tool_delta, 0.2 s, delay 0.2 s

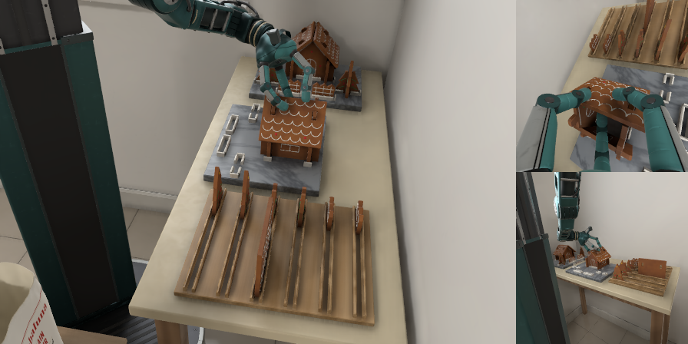R 101 515 902, 38 67 -64, -77 61 19, 38, tips 0 -28 152, 23 14 153, -23 13 152. Base. Camera 658, 3 62 78, 100 -5 0

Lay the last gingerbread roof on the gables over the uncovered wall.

R504497453499501501499t500501500i499500500m500499500 B500500500
